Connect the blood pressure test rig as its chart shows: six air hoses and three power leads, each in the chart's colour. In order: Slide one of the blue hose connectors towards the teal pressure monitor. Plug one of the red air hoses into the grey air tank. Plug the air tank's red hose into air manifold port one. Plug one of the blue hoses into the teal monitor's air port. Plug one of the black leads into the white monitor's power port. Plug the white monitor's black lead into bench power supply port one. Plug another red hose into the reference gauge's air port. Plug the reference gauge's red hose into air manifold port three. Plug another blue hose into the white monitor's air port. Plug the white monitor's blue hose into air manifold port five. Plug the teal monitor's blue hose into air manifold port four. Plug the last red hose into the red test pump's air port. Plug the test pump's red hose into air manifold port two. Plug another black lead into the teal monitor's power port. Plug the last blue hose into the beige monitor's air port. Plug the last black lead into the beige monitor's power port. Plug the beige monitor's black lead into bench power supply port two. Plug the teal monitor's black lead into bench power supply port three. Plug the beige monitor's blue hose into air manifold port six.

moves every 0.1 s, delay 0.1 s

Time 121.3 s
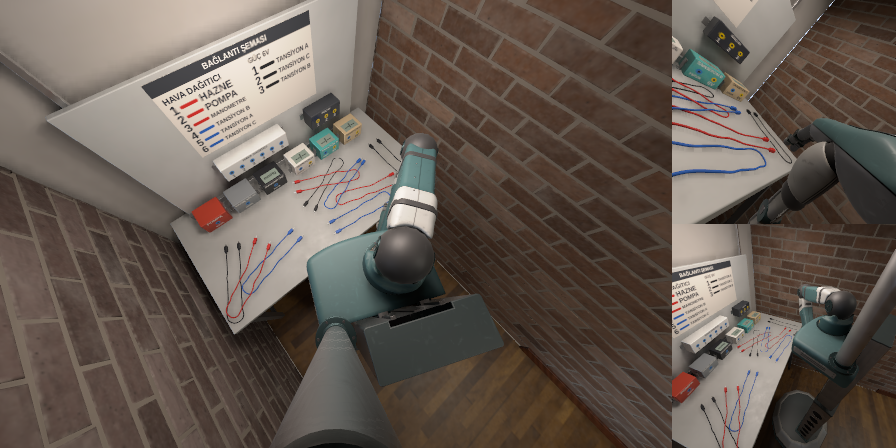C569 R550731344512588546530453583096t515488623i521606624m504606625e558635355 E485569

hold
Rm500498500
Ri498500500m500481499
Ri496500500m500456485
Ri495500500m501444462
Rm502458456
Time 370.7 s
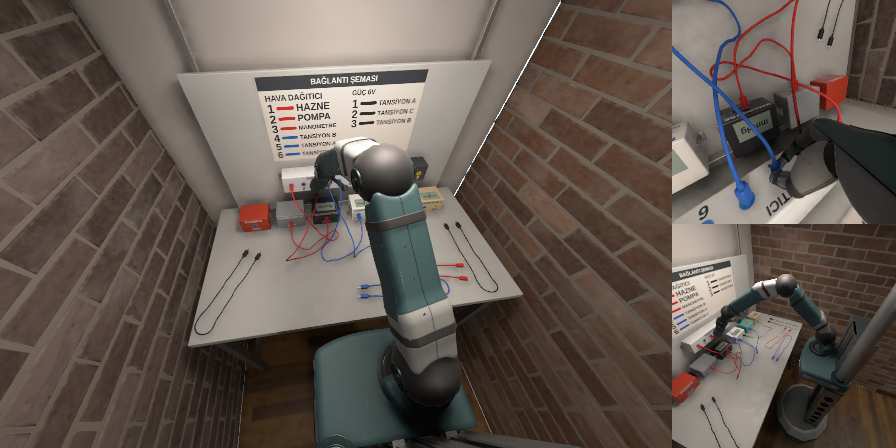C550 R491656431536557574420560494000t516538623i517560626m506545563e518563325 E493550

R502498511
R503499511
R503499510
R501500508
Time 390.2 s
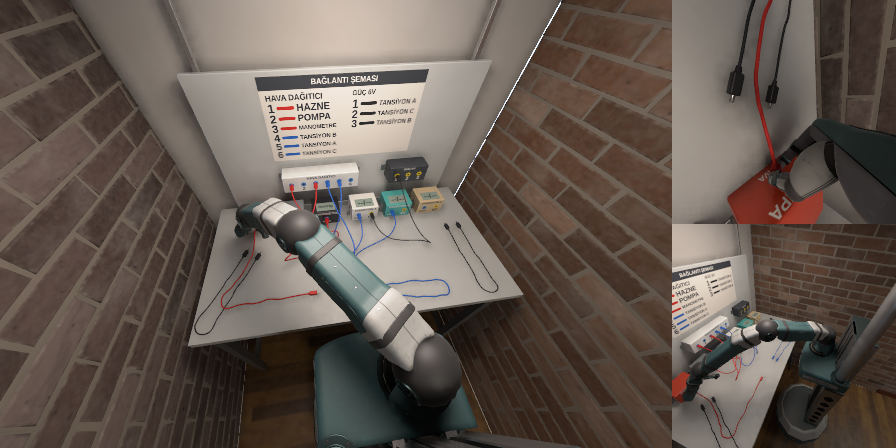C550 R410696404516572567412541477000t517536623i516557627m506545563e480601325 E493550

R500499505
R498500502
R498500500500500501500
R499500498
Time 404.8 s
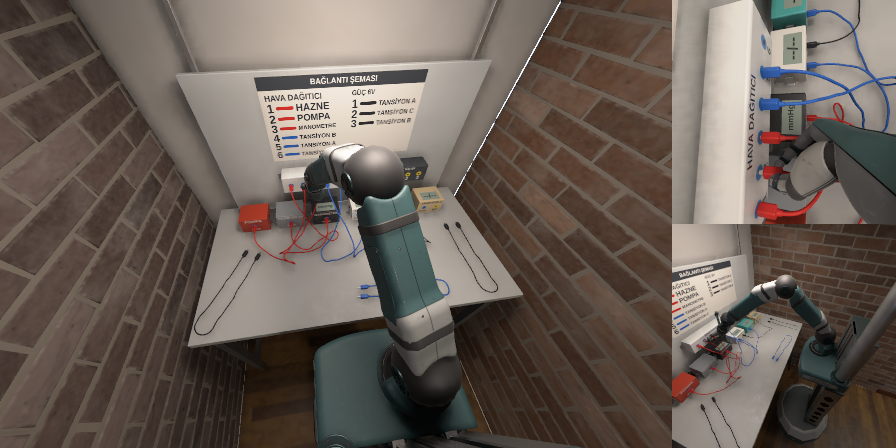C550 R468658425435542564551586496001t514534624i518557626m507545563e514563323 E493550

R495498505498506504500t506538480i506460475
R495498507499505503500t506539480i507459475
R495497509
R495496510t508538480i509458474
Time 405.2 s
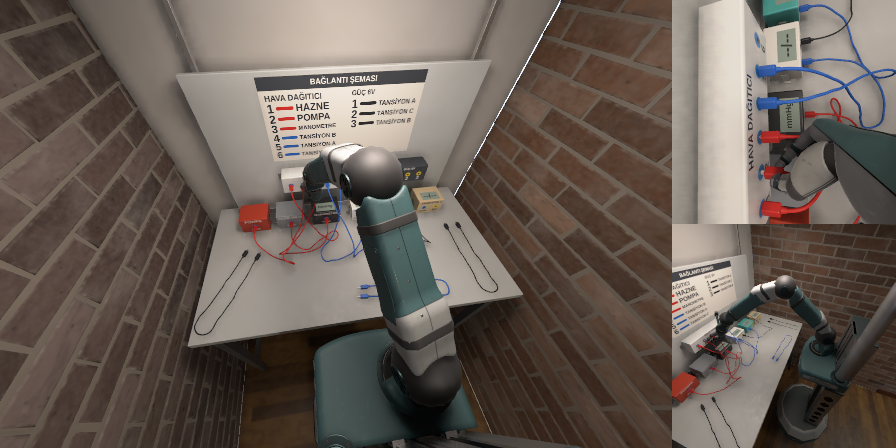C550 R467657426438542566548587490000t512536624i516557626m507545563e513563324 E493550

R495497510
R496497511
R495498510
R495498510
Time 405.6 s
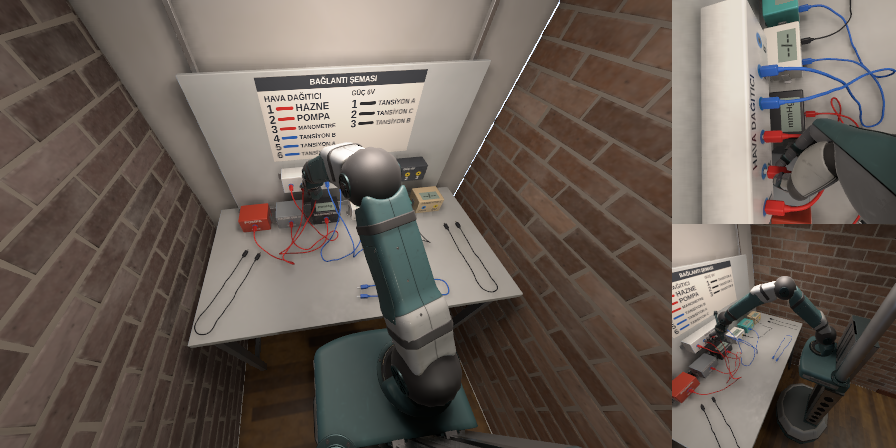C550 R467657427438542566548587490000t509539622i515559627m507545563e513564325 E493550

R494498509
R496500507
R498502504
R499502501
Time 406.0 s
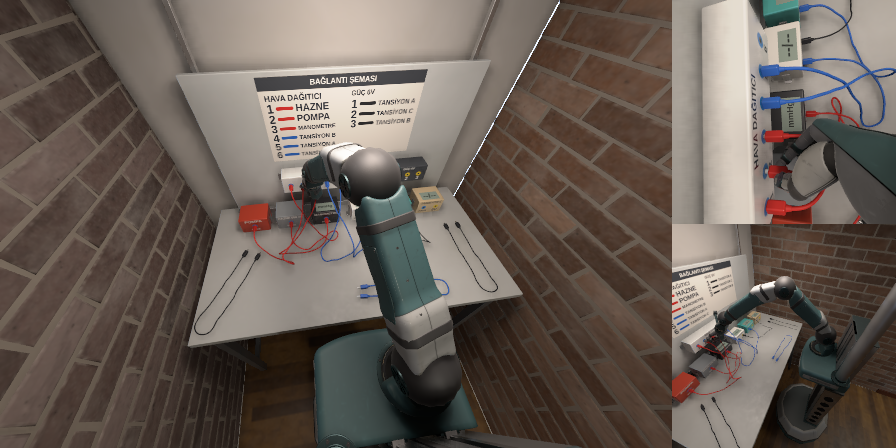C550 R467657427438542567548587490000t509539622i515559627m507545563e513564324 E493550

R499502500
R499502500
hold
hold
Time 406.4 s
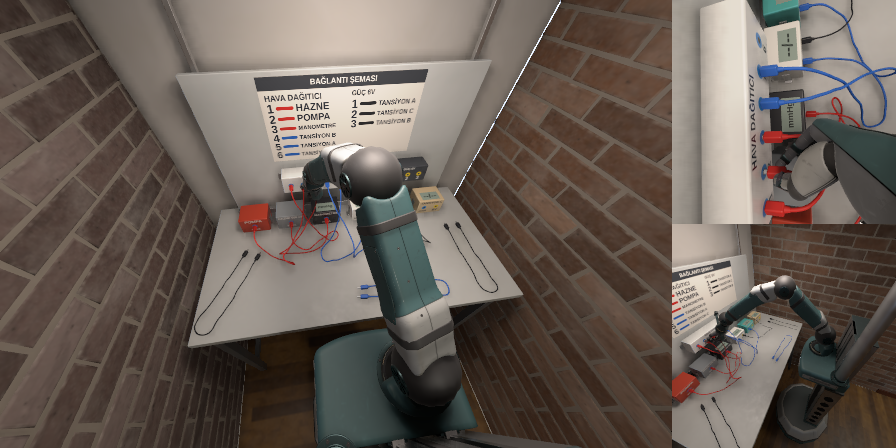C550 R467657426438541567548587491000t510538623i516559627m507545563e513563323 E493550

Rt509532484i508459477m500500501
Rt507516494i504477490m500498503
Rt505496500i500499497m500500506
Rt505489502i499508499m500499506
Rt506489502i499510499m500500505
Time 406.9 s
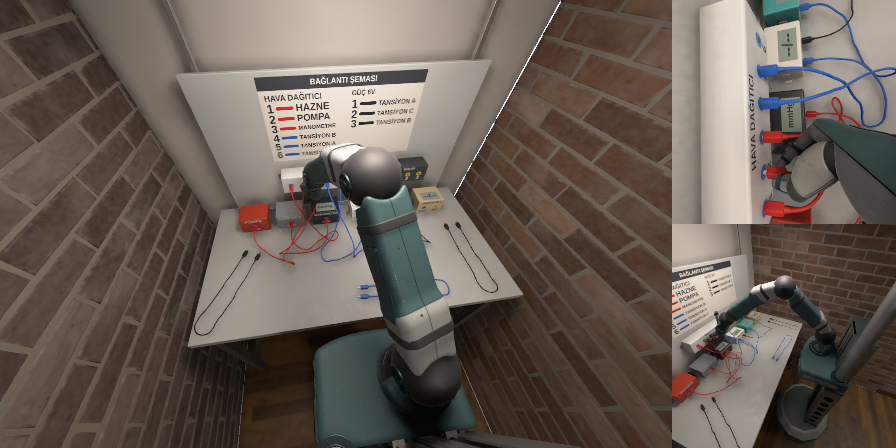C550 R467657426438541567548587491004t513533623i516560625m507544568e513563323 E493550

R500501500t504491501i499510499m500500502
Rt501497500i500508499m500500502
Rm500500502
Rt499502500i500504501
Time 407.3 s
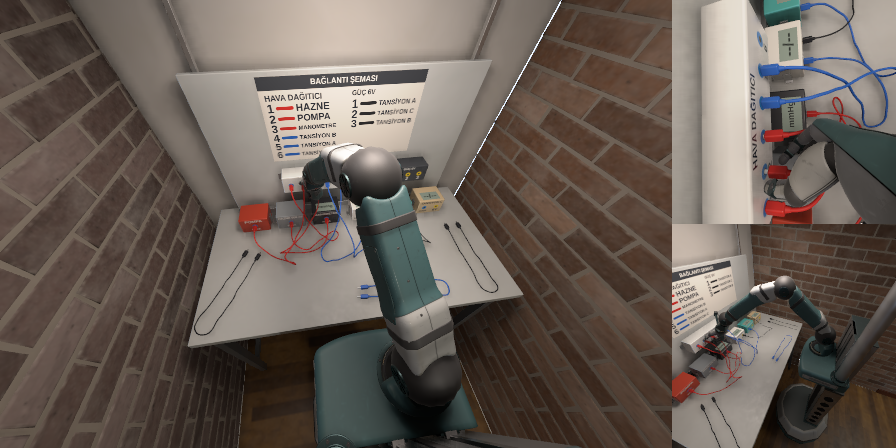C550 R467657426438541567548587491016t516525624i516569624m507544572e513564324 E493550

Rm500500502
R500501499502500501500i499501501m500500502
R500501499504500502500i499499500
R500501498507499503500i499499500
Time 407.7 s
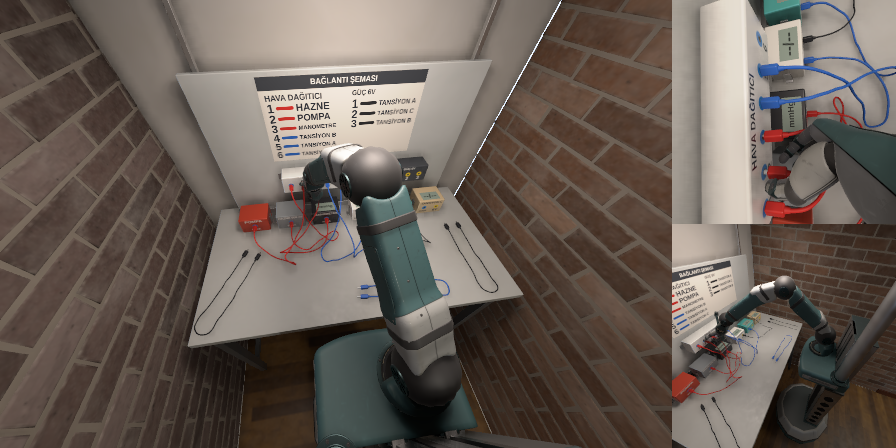C550 R467658426437538568547588493015t515527624i515570625m507543574e514563323 E493550

R500501497510499504500i500499500
R499501497510499504500i500499500
R499501498509499503500i500499500
R499501499506499502500
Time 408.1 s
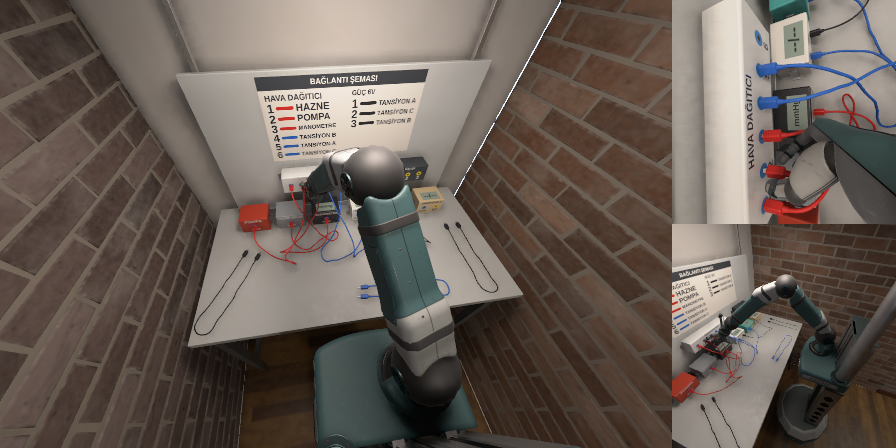C550 R467658426435526571543590506013t515527624i515568625m507543574e514562322 E493550

Ri500499501
hold
hold
hold
R498500500
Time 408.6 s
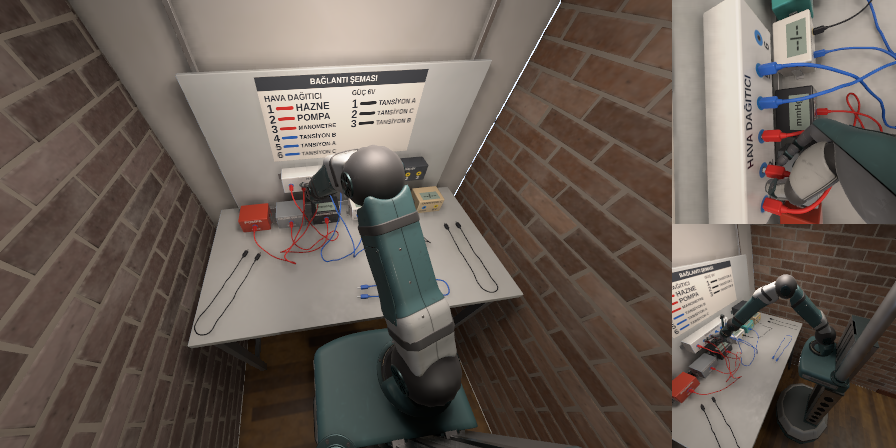C550 R467658425434525571542590508013t515527624i515566626m507543574e514562322 E493550

Rt500505500i500492499
hold
R499500501t500505500i501493500
Rt500505500
Rt500505500i500500499
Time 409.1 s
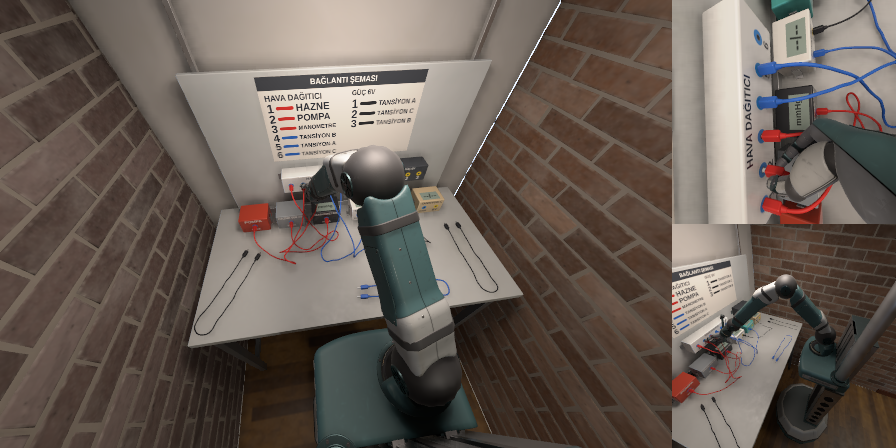C550 R467658425434525571542590508004t515532625i516560626m507543574e514562322 E493550

Rt500501500i500496499
Rt501507498i502489497m500500499
Rt501513495i503483495m500500497
Rt502517494i504480493
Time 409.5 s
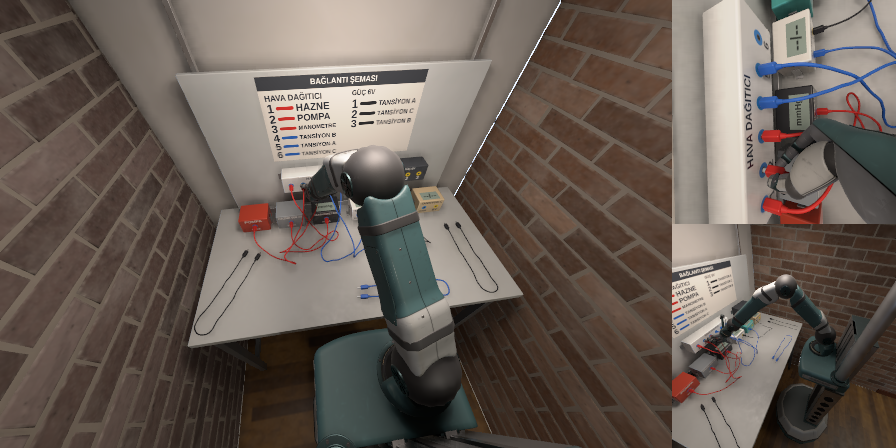C550 R467658425434525571542590508002t515534625i516558626m507544573e514562322 E493550

Rm500500497
Rm500500497
Rt501517494m500500497
Ri500481492m500500497
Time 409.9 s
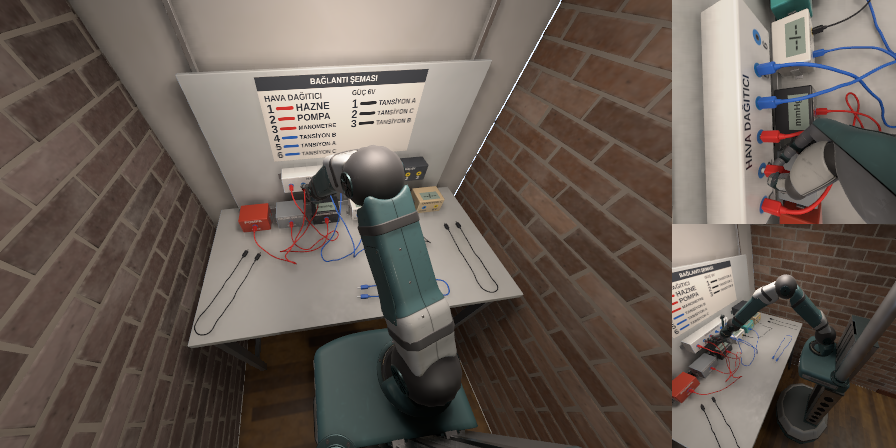C550 R467658425434525571542590507001t516535624i519558626m507544569e514562322 E493550

hold
Rm500500497
hold
Rm500500497
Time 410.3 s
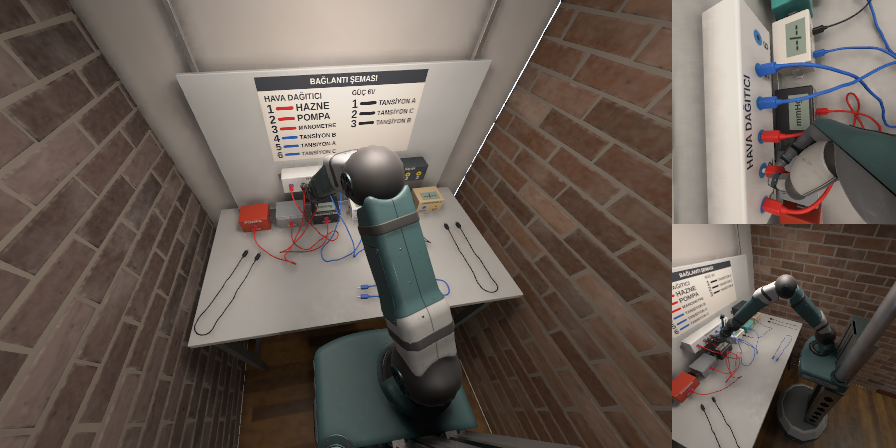C550 R467658425434525571542590508001t516534624i516558626m507544566e514562322 E493550

hold
hold
R498498503500501501500t503527489i505471486m500501499
R498496506499501501500t505537481i508461477
R497496508t505538480i508461476
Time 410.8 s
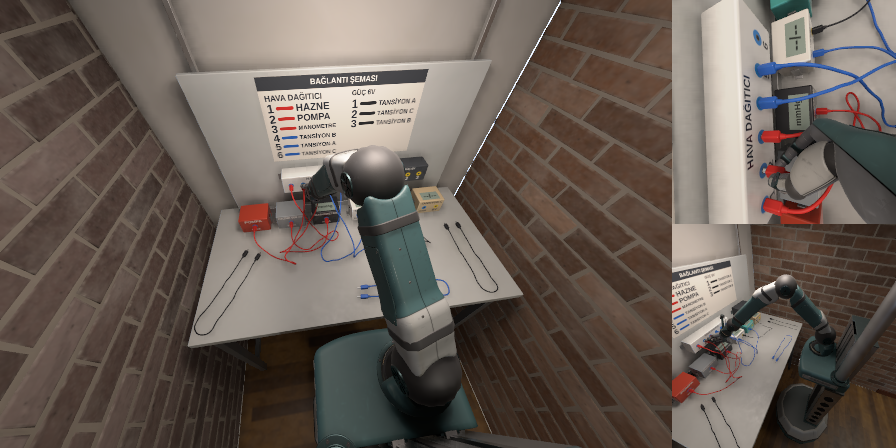C550 R467658426435525572542591506001t515535624i516557626m507545564e514562323 E493550

R496496509i508460476
R495496511i509460476m500500499
R495495512t506537480
R495496512
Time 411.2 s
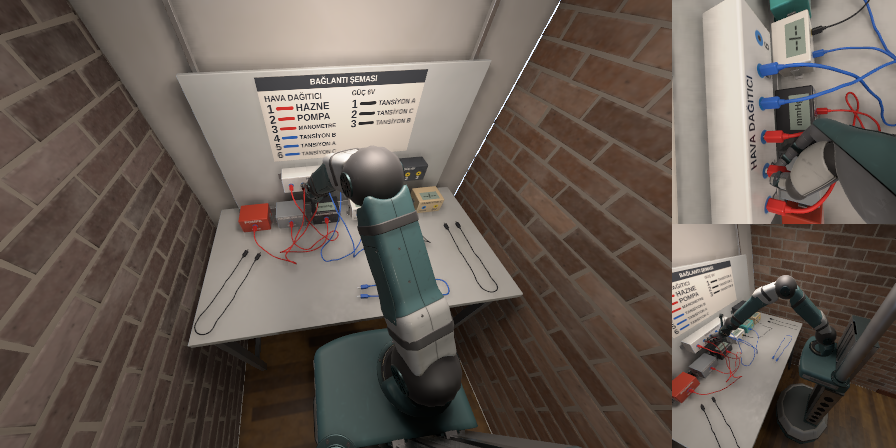C550 R467657428435526572542591505000t514537623i516559626m507545563e514563324 E493550

R495497510
R495496509
hold
R497498506
R498500503
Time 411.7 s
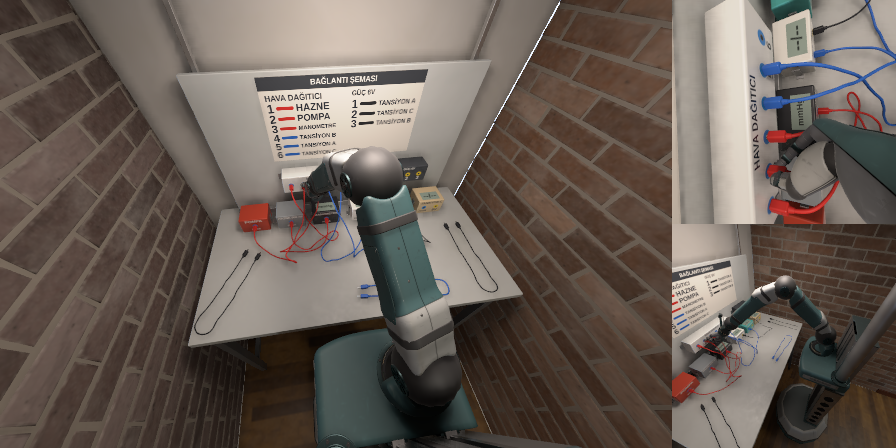C550 R467657428436526572542591505000t514537623i516559626m507545563e514563324 E493550

R499501501
R499501499
R499500499t506538480i509458475
hold
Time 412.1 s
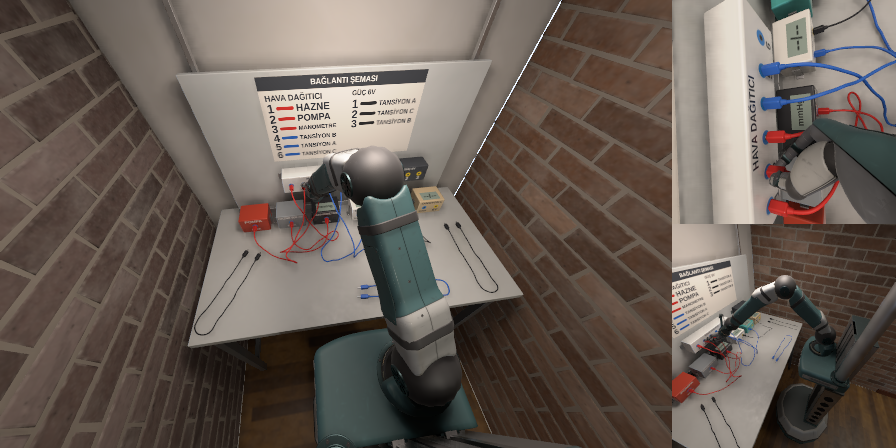C550 R468657427435525572542591506000t515536624i516558626m507545563e514563323 E493550

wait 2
Rt505533483i508463479m500500501
R499500499t502510495i503486493m500499505
Rt501482501i500516500m499499510
Rt500473500i499527499m499500507
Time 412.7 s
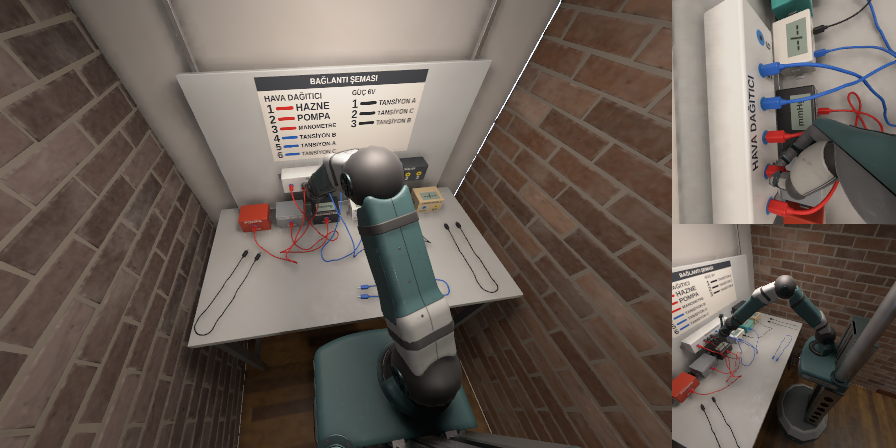C550 R467658427435525572542591506001t515535624i516558626m507544565e514563323 E493550

R499500499t500469500i499531499m500500503
Rt500482500i499526498m500500502
Rt500494500i500517497m500500503
R501501499t500501500
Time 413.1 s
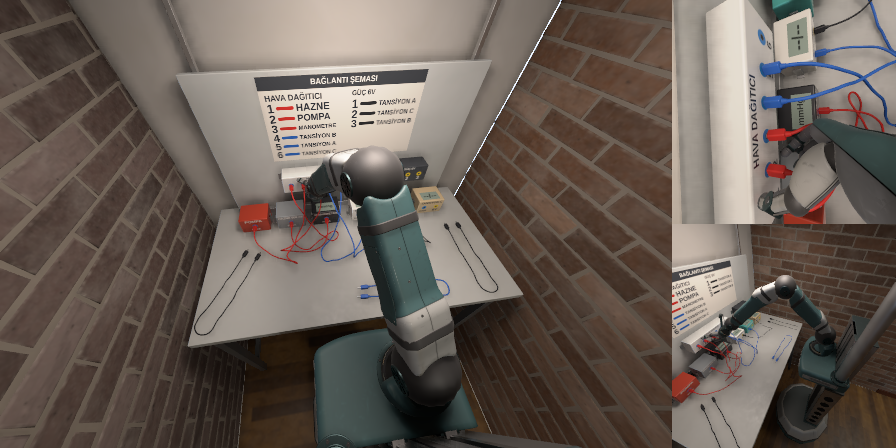C550 R467657427435525572542591506045t515506624i515589625m506544572e514563323 E493550

Rm500500502
Rt500501500i500501500
R503501494i500498501
R509498484500501500500i500496501
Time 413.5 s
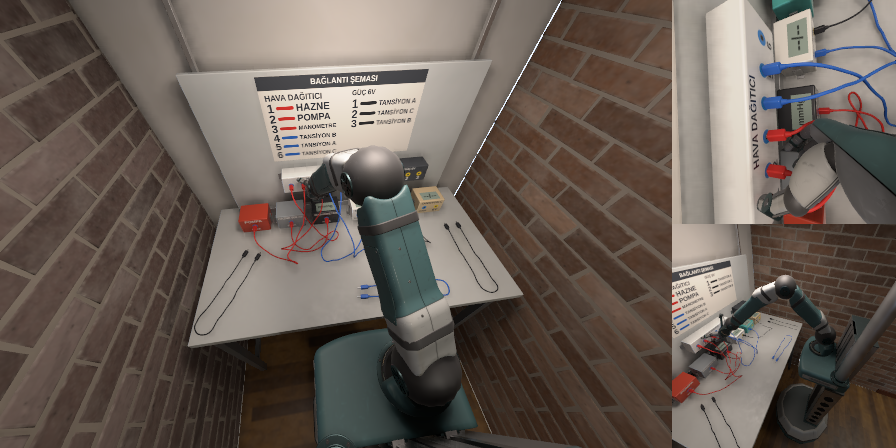C550 R467657427435525572542591506046t515508624i515594623m506544574e514562322 E493550

R513496470i500495501
R515496456500499500500i500496501
R511497446501496498500i500496501
R505498441502491495500
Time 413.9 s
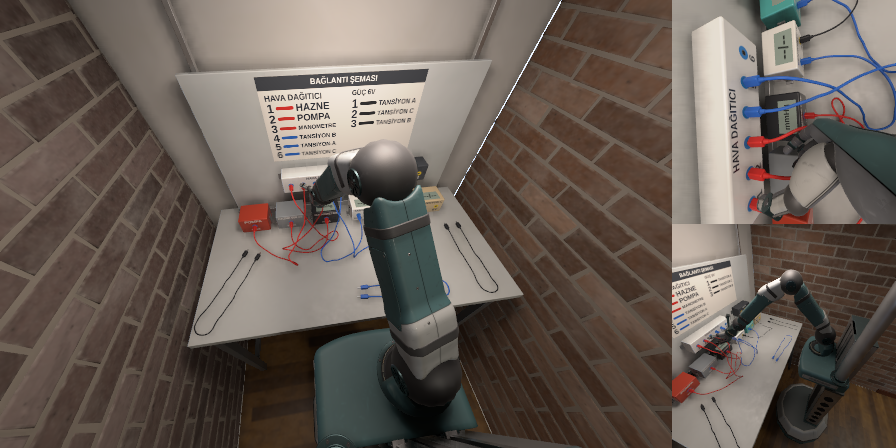C550 R473656412435525571542590507043t515508624i515588625m506544574e518553313 E493550

R497500447505483490500i500498500
R488501460509475484500
R482503474511470480500i500499500
R479503483512469478500
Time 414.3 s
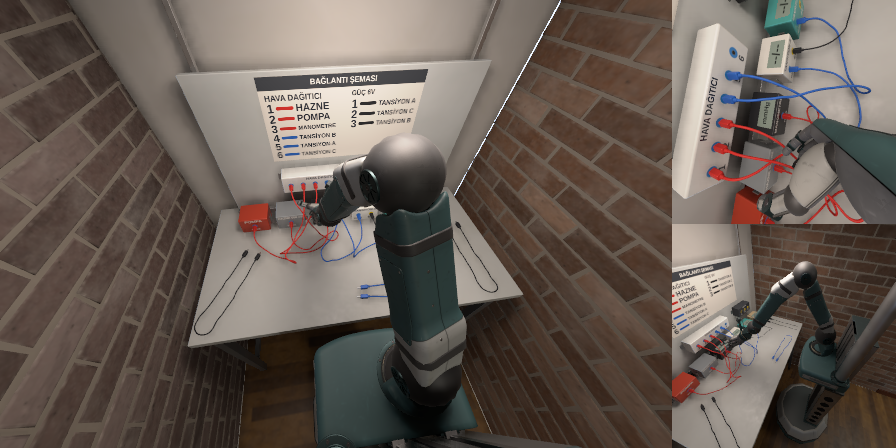C550 R470656392422532554553580529042t515508624i515586625m506544574e519548305 E493550

R478502487512469478500
R477501489513470479500
R476502491513470479500
R476502493514470479500
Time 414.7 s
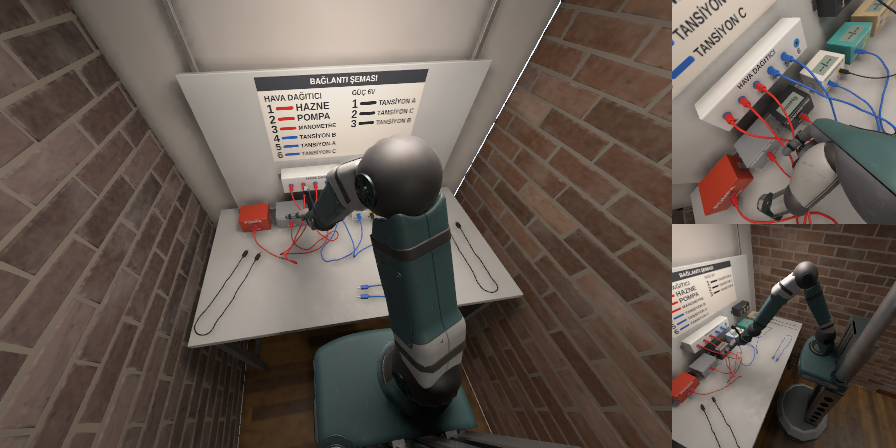C550 R461658386418551525553553566041t515508624i515586625m506544574e516548304 E493550

R476501494514470479500
R477501494514470479500
R476501494515470480500
R476502494515470480500
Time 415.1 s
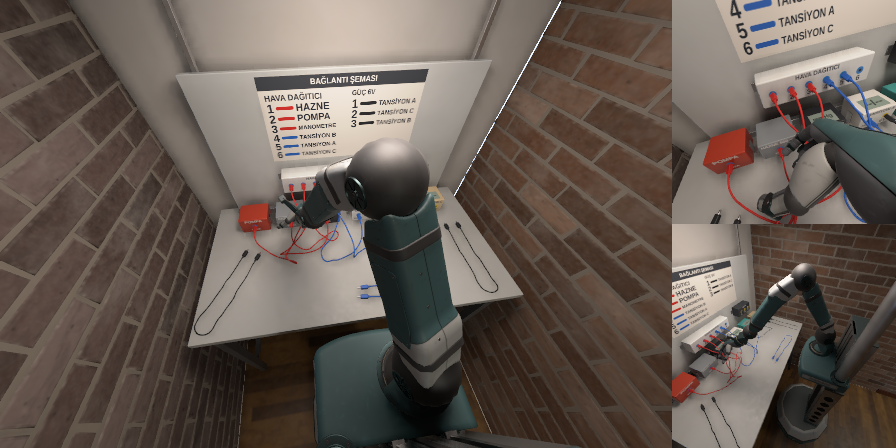C550 R452659382431573503528523593041t515508624i515586625m506544574e513550305 E493550

R476502493515470480500
R476502493516470480500
R476504493516470481500
R477505493516470481500
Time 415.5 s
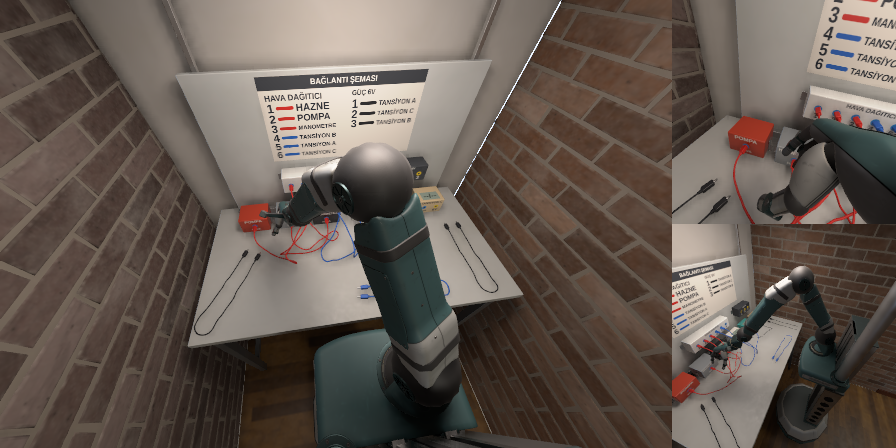C550 R443661380457590496487498599041t515508624i515586625m506544574e508552306 E493550

R477506492517470481500
R478507491517470482500
R478509491518470482500
R478511491518470482500
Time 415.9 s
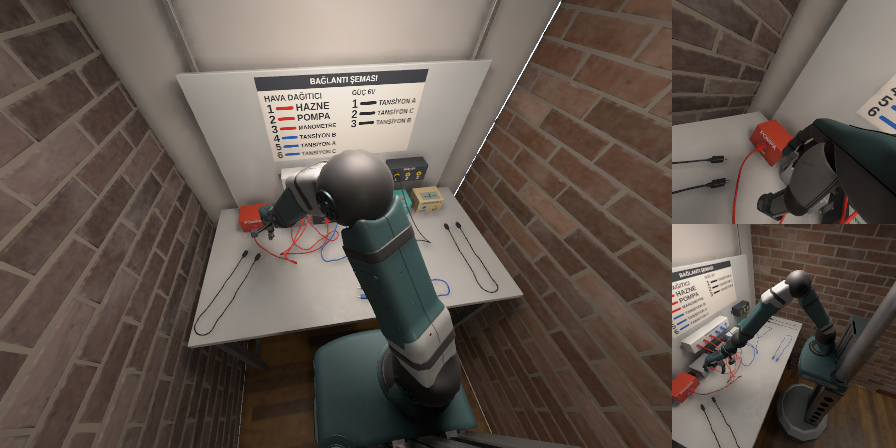C550 R435664377483598507443485581041t515508624i515586625m506544574e503555306 E493550

R477514491518471483500
R477517490518471483500
R476523492519470483500
R476531494520471483500
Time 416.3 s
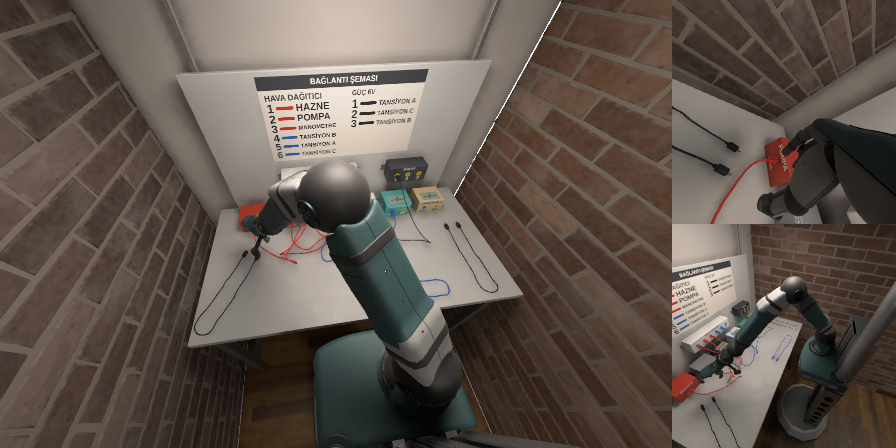C550 R426671375501595531411487544041t515508624i515586625m506544574e495561307 E493550

R478539497517475486500
R484543502513483490500
R490539504508490495500
R496528504504496498500
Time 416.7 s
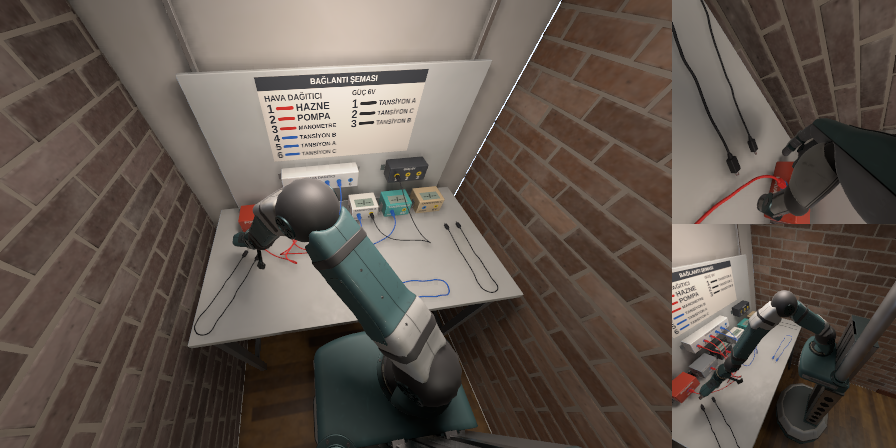C550 R418687375505585552401499511041t515508624i515586625m506544574e486573312 E493550

R499516502
R500506501
hold
hold
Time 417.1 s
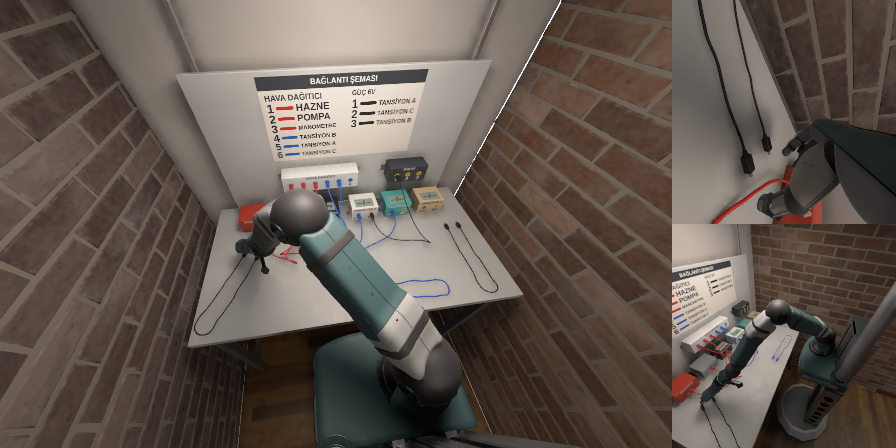C550 R418693377505584554400500510041t515508624i515586625m506544574e484577314 E493550

hold
R500503496t500505500i500495500
R500508492500499500500
R499515490i500495500
R499519490499499500500t500504500i500495500
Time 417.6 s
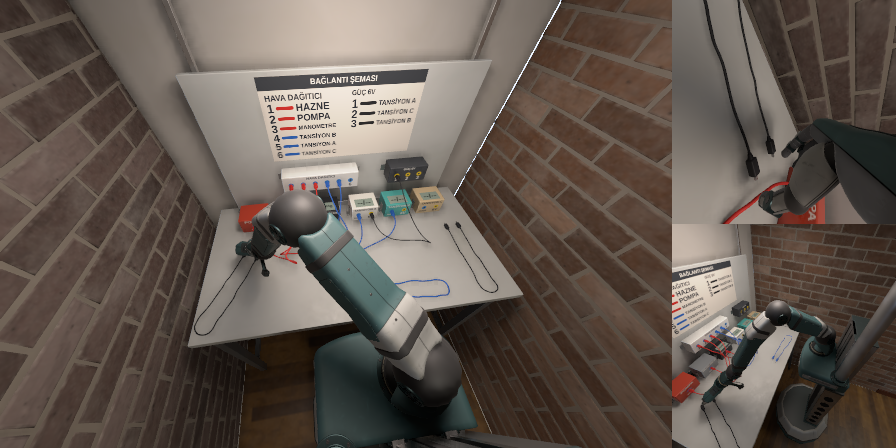C550 R417697374504584554400500509035t515512624i515581625m506544574e483578314 E493550

R499519493i500495500
R500516496500499500500t500503500i500495500
R500511499t500504500i500495500
R500507500t500504500i500495500
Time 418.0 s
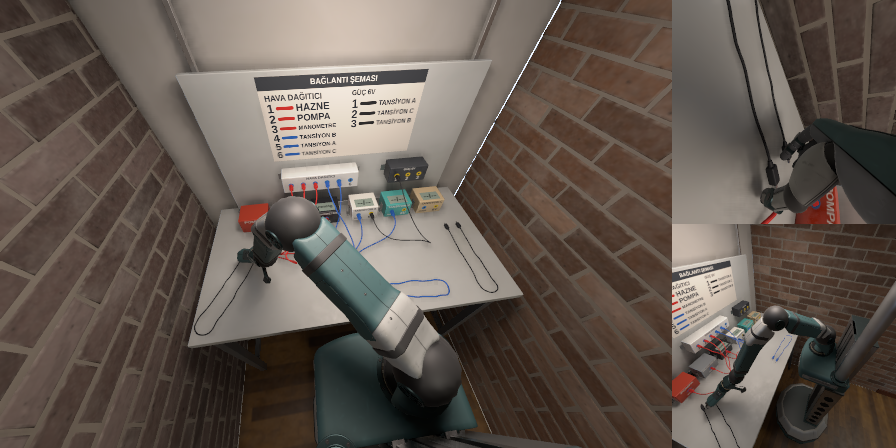C550 R417704372504584554400500508028t515516624i515575625m506544574e480583315 E493550

Rt500504500i500495500
Rt500504500i500495500
Rt500504500i500495500
Rt500504500i500495500
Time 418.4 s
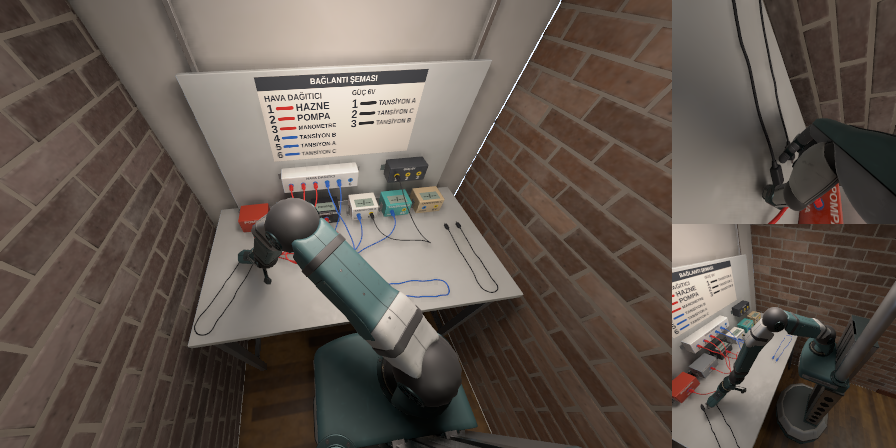C550 R417704372504584554400500508021t515520624i516569625m506544574e480583315 E493550

Rt500504500i500495500
Rt500504500i500495500
Rt500504500i500495500
Rt500504500i500495500
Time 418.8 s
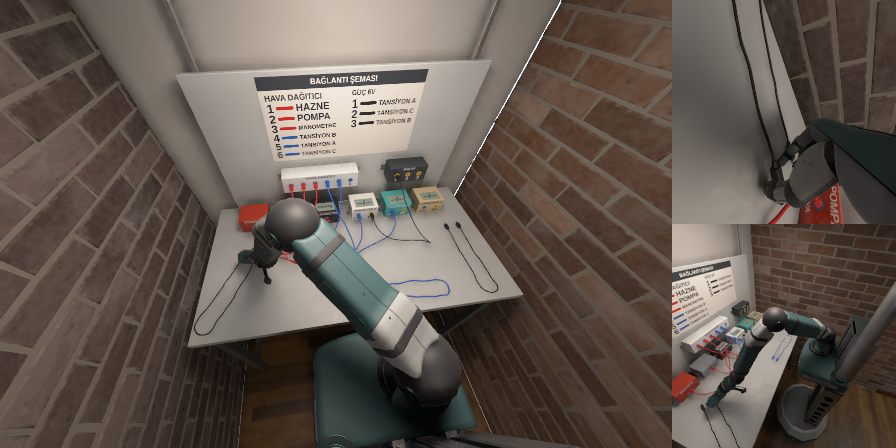C550 R417704372504584554400500508013t515525624i516563626m506544574e480583315 E493550

Rt500504500i500495500
Rt499505500i500495500
R500501500t499505500i500494500
Rt500505500i501494500
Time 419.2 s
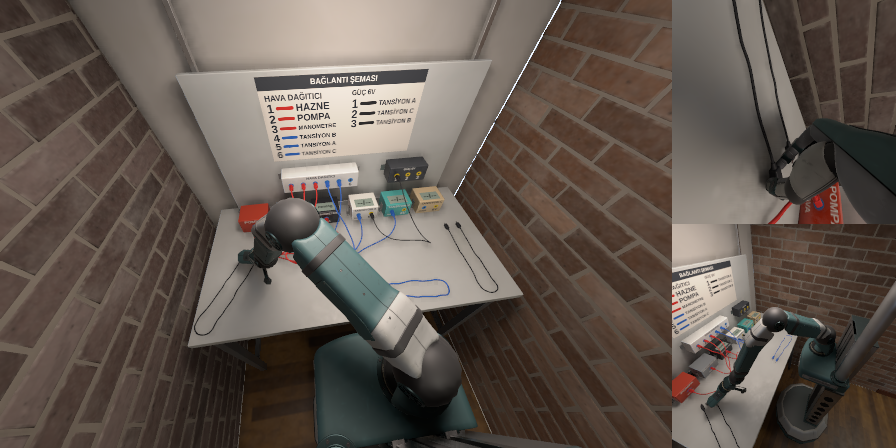C550 R417704372504584554400500508006t515530624i516558626m506544574e480583315 E493550

Rt500501500i500496500
Rt501506498i501493497m500500499
Rt501513496i502487494m500500497
R501501500t502518494i503483492
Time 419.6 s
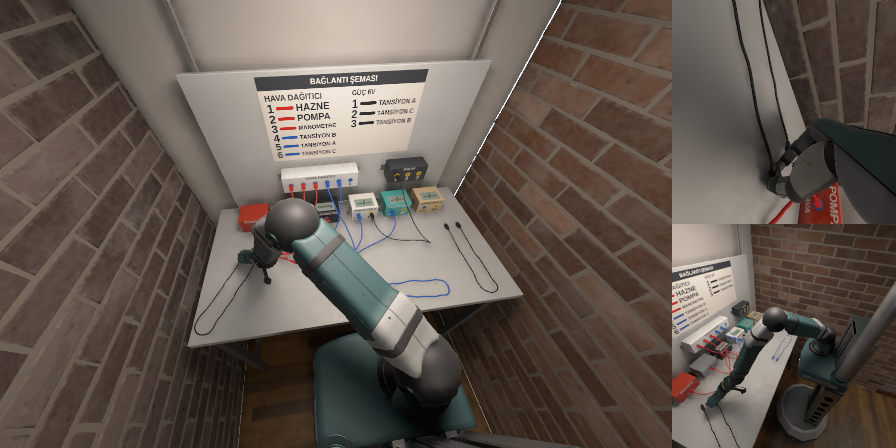C550 R417704372504584554400500508004t515531624i516555625m506544573e480583315 E493550

Rm500500497
Rt502517495i503484494m500500497
R500499500t502513496i502488495m500500497
R500493500i502489496m500500497
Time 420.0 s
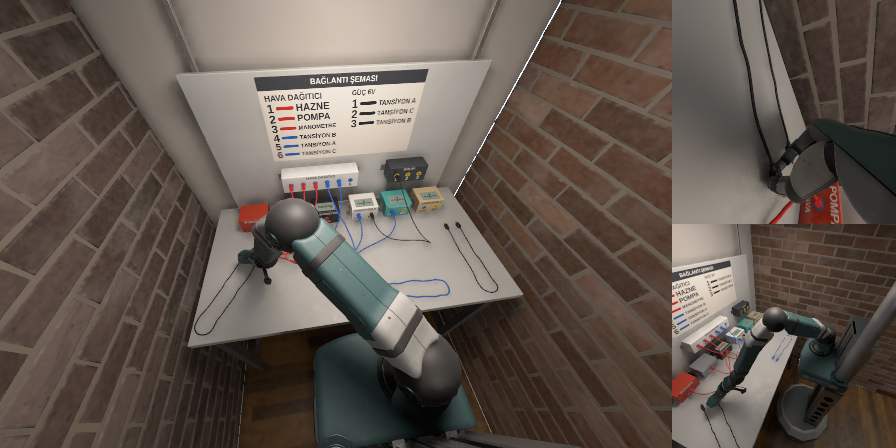C550 R417704372504584554400500508003t514531624i516555625m506544569e480583315 E493550

R500486500500499499500t502511497i501490497m500500497
R502476500t502510497i501491497m500500497
R503467500501498498500t502509498m500500497
R506458498501497497500m500500497
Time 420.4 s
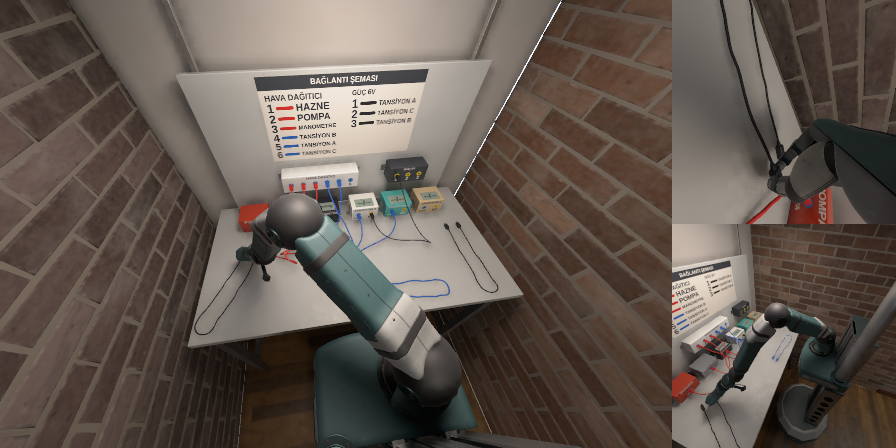C550 R418695372505584554400502506003t515531624i516556626m506544566e483576312 E493550

R509452496501497496500
R512448494502496495500t502511497i502490496m500501498
R516446492502495494500t502514496i502488496
R519447489502495494500t502516495i502486495
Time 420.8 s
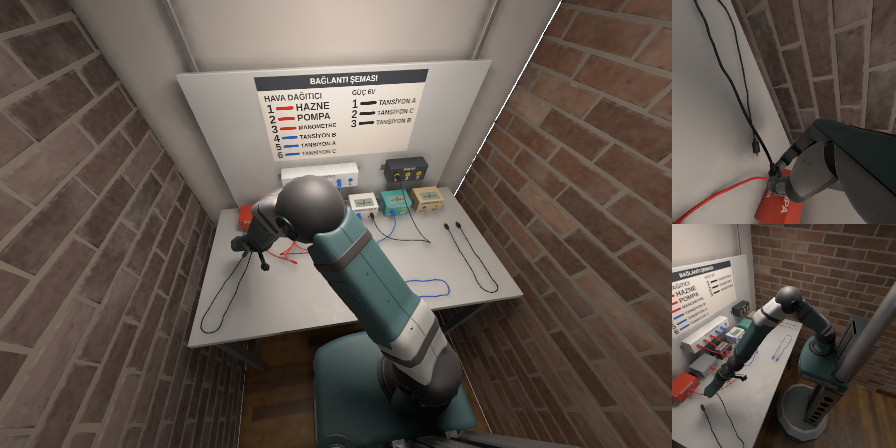C550 R423673369507582557400508500004t515531624i516555625m506545563e493560304 E493550

R521448487502495494500t503518494i503484493
R524450485502495494500t503519493i504482492
R527451484502495494500t503521493i504480491
R530453481502494493500
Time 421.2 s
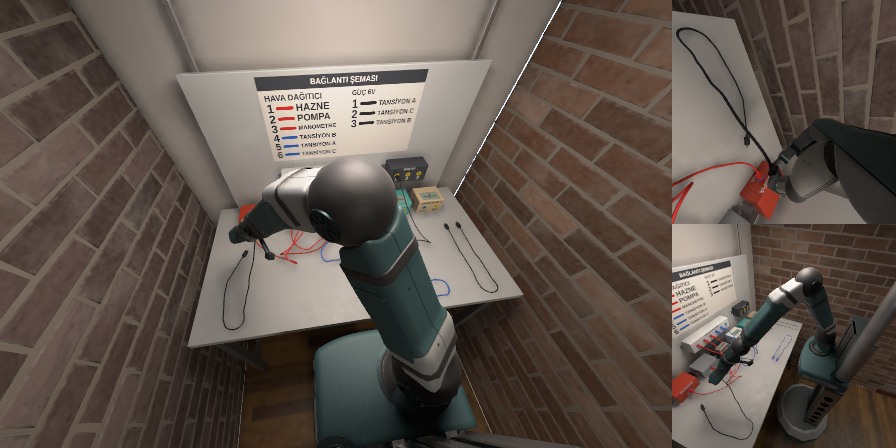C550 R433652363509579561402516493001t513533623i524554625m506545563e508546292 E493550

R532456479502494493500t506519493i496480490
R534459477502494493500t508520493i502480491
R535462476502494493500
R537465475502493493500
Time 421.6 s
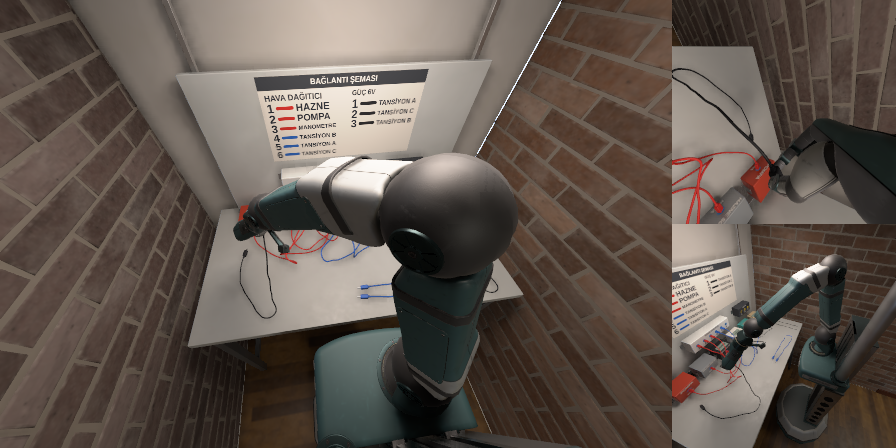C550 R446634353510576565405526484002t514532624i519555626m506545563e525538278 E493550

R540468474502494493500
R544473478501495492500
R548479486501497492500
R550489504502502494500
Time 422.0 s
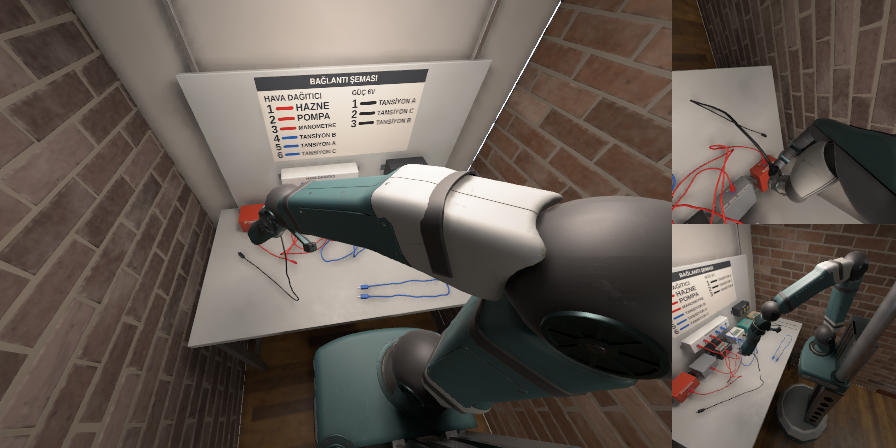C550 R464622343512573568409536478002t514532624i519555626m506545563e543537262 E493550

R550497521502507495500
R550502531501510495500t507521493
R551504533501511496500
R553505530502512496500
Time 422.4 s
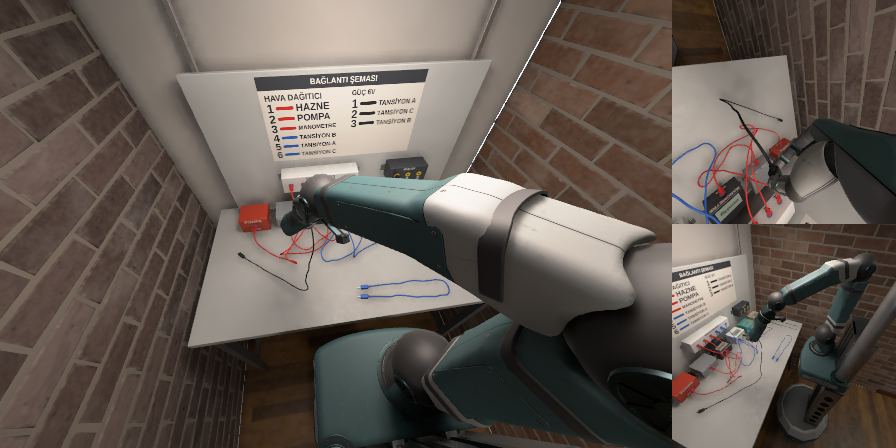C550 R485622353525570567410542490003t516532624i519555626m506545563e545537257 E493550

R556505528502512496500
R557505525501511496500
R558505521501511496500
R560505517501512496500
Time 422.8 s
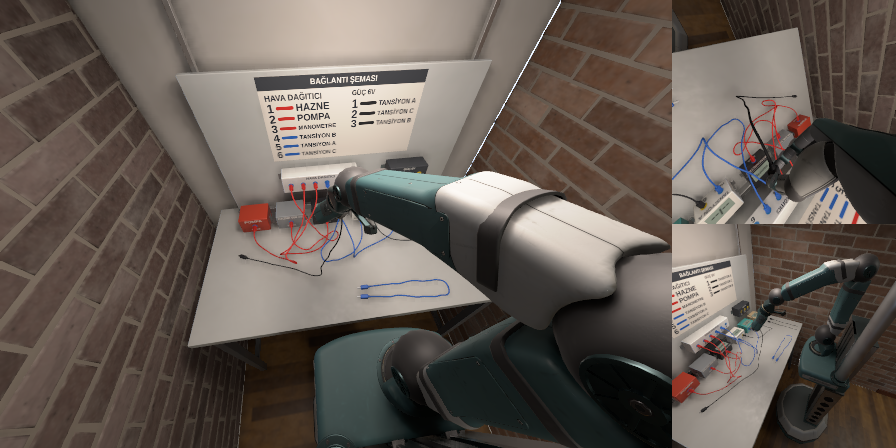C550 R507624362539567563412547505003t517532624i519555626m506545563e543537256 E493550

R561504514501512496500
R562504510501512496500
R562505507500512495500
R562505503500511495500
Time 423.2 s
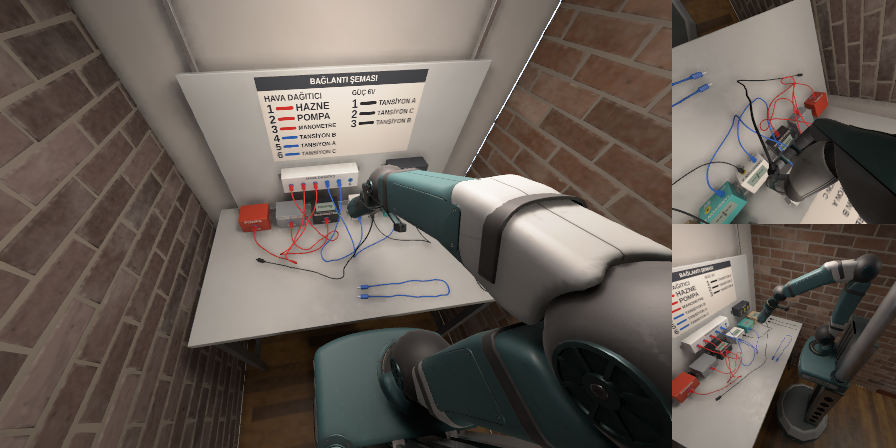C550 R532626365552564556416551520003t517532624i519555626m506545563e540537255 E493550

R562505499500511495500
R562504494500512496500
R562504491499512496500
R561505487499512496500
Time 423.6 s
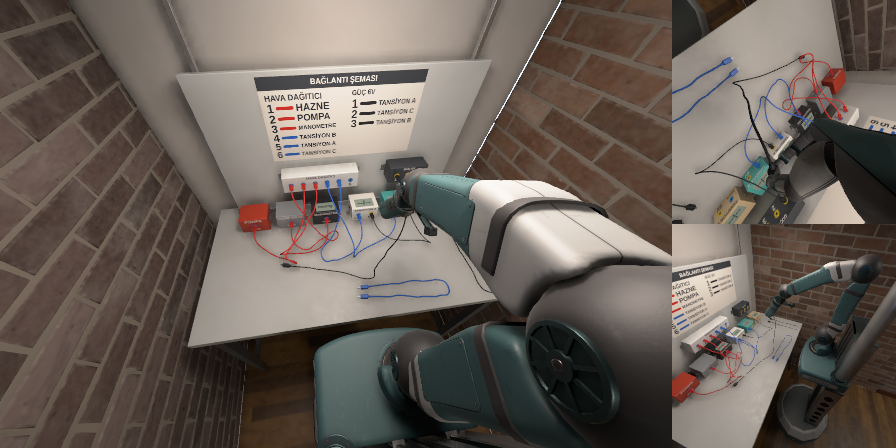C550 R556628363564562546423556532003t517532624i519555626m506545563e537537255 E493550

R560505484499512496500
R559504480498512496500
R558505478498511496500t506521492
R555508484497509495500
